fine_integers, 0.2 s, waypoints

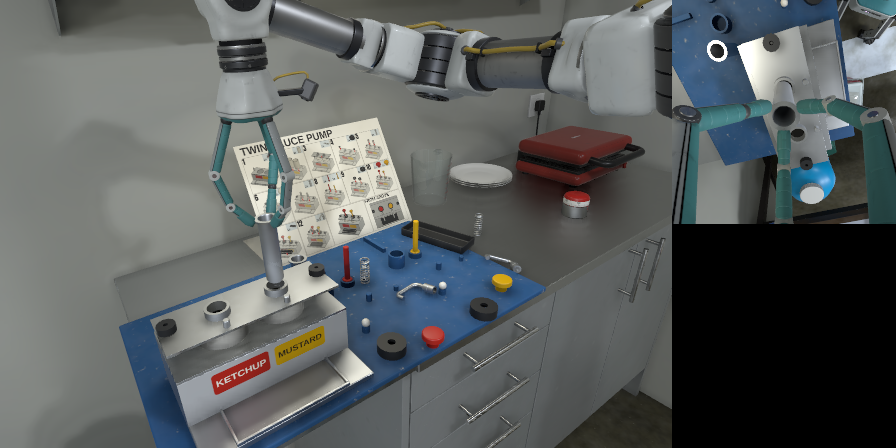R 489 -373 268, 0 0 -100, 24 97 0, 29, tips 0 -21 199, 18 11 199, -18 10 199. Base. Camera 381 203 525, 1 -90 -43, -100 2 -6
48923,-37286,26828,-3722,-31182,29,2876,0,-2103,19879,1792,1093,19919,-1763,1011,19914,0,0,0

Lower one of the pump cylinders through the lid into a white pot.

48877,-37109,26364,-3720,-31184,32,1412,0,-1000,19572,354,183,19419,-348,197,19424,1,5,0
